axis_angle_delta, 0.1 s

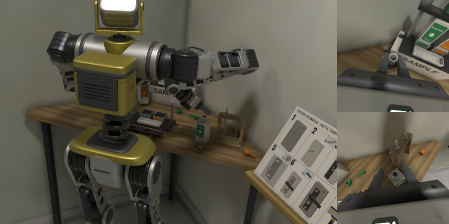R 342 -249 164, 52 -56 -64, -73 -68 0, 50. L 593 127 137, 80 16 -57, 20 -98 0, 22. Base. Camera -1036 -501 848, 85 26 -45, 31 -95 5

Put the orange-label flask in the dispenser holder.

right position: 0.0 0.0 0.0
left position: -1.4 -1.6 1.9; rotation: 0.00 0.01 -1.00 7.3; gripper: 1.6
base: 0.0 0.0 0.0
